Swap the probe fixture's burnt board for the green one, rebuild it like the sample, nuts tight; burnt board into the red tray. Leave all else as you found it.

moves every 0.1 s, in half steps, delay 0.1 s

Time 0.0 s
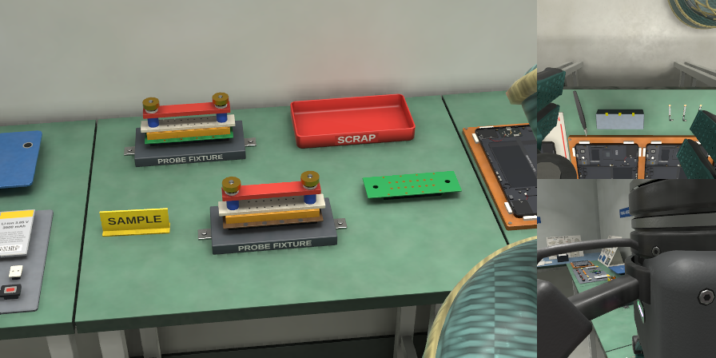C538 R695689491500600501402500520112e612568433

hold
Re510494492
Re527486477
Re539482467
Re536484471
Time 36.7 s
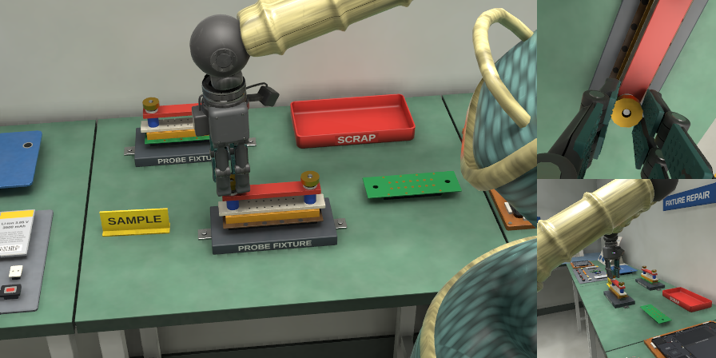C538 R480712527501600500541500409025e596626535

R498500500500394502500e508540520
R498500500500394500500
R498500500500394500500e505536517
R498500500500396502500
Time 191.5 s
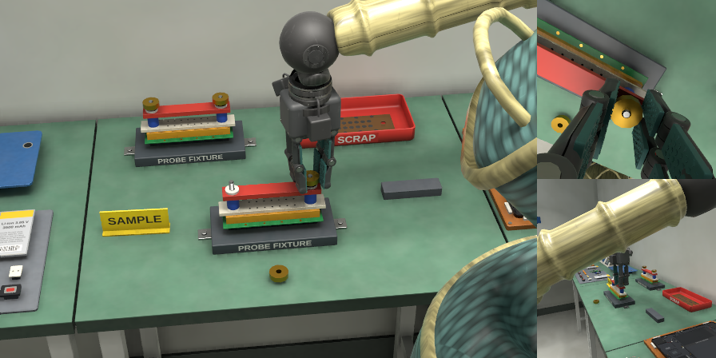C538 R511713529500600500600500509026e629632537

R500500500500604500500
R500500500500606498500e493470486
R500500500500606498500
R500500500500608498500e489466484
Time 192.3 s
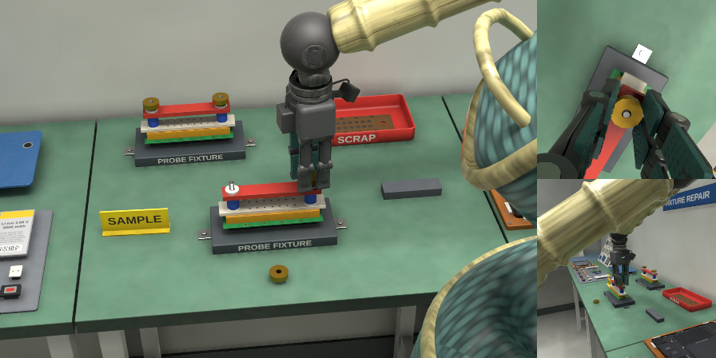C538 R511713529499600500517500401025e626619531

R500500500500608498500
R500500500500608498500e479454471
R500500500500612500500
R500500500500614500500e475448464
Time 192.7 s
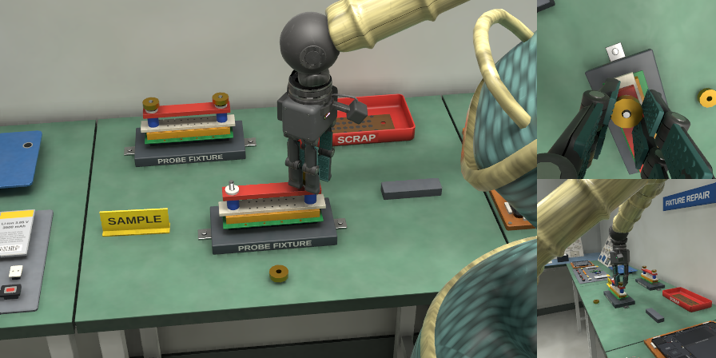C538 R511714529500600500432500427025e620607523

R500500500500612498500
R500500500500612498500e466446456
R500500500500616498500
R502500500500618498500e456442444
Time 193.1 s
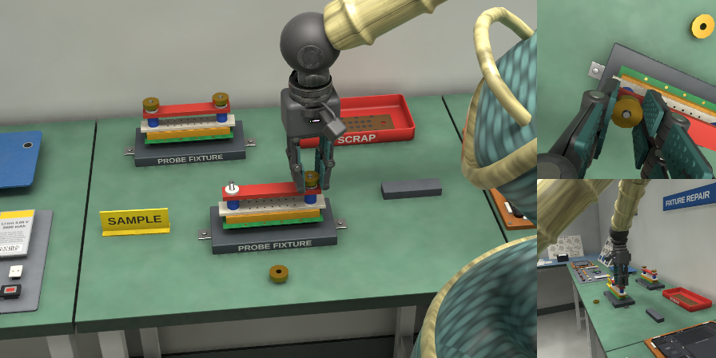C538 R511714529499600500400499503025e613595514

R502500500500620498500
R502500500500620498500e444442434
R500500500500618498500e438446433
R502500500501620496500e431448427
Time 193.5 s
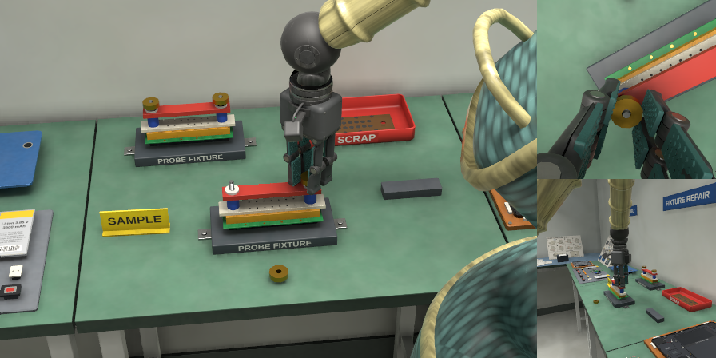C538 R511714529499600500439500579025e602584501

R502498500501620496500
R500500500500460500500e522516523
hold
hold
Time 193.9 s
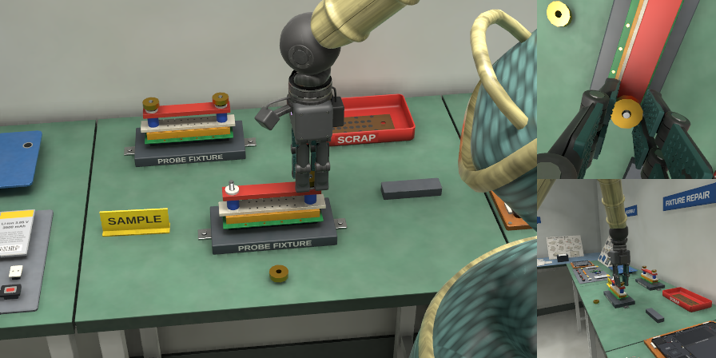C538 R511714529500600500465500594025e600582498

hold
hold
R496498497500500500500
hold
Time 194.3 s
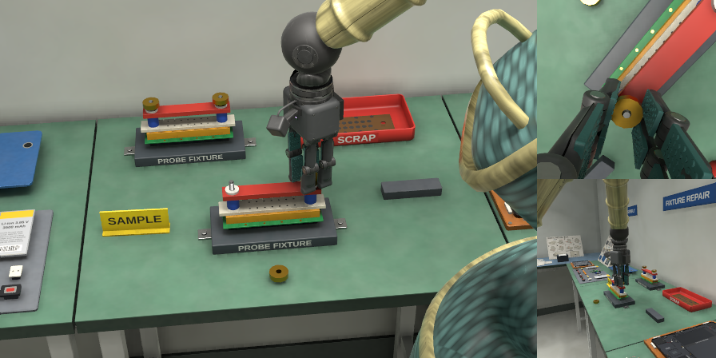C538 R511714529499600500453500588025e601583499

hold
hold
R500498500500498498515
hold
